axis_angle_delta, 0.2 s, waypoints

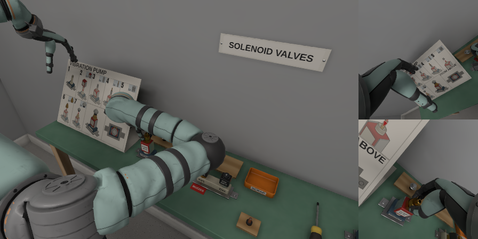R 469 -56 101, -1 1 -100, 99 -16 -1, 16, tips 12 24 104, 20 52 105, 5 54 105. L 360 154 369, 0 0 -100, -98 -19 0, 81, tips 13 10 103, 18 -89 104, 3 -90 105. Base. Camera -1 -476 617, 70 41 -58, 52 -86 1

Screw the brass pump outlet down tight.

right position: 0.0 -0.1 0.0; rotation: -0.06 -0.01 -1.00 12.5; gripper: 0.1; thumb: 0.2 1.7 -0.5; index: -0.2 -1.0 -0.4; middle: -0.1 -1.2 -0.5
left position: 0.0 0.1 0.0
base: 0.0 0.0 0.0
